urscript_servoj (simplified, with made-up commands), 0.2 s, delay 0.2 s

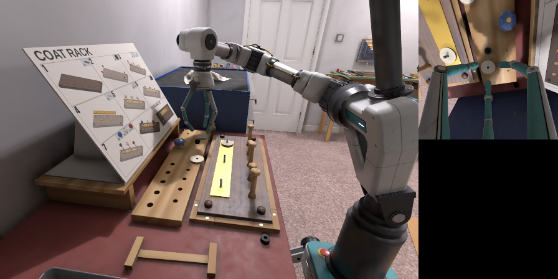R joints 130 42 -91 94 -75 100 -86, 605 -136 58, -1 0 -100, 76 -65 -1, 54, tips 0 -33 199, 29 17 199, -29 17 200. Torso joints 103. Base. Camera 485 605 362, 11 -90 -42, -99 -13 3
servoj([2.2645, 0.7285, -1.5842, 1.6404, -1.3161, 1.7511, -1.5067])
rq_move(176)
set_thumb([0.000, -0.033, 0.199])
set_index([0.029, 0.017, 0.199])
set_middle([-0.029, 0.017, 0.200])
set_torso([0.103])
set_base([0.000, 0.000, 0.0000])

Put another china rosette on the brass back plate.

servoj([2.2580, 0.7337, -1.5874, 1.6578, -1.3297, 1.7395, -1.4978])
set_index([0.030, 0.017, 0.200])
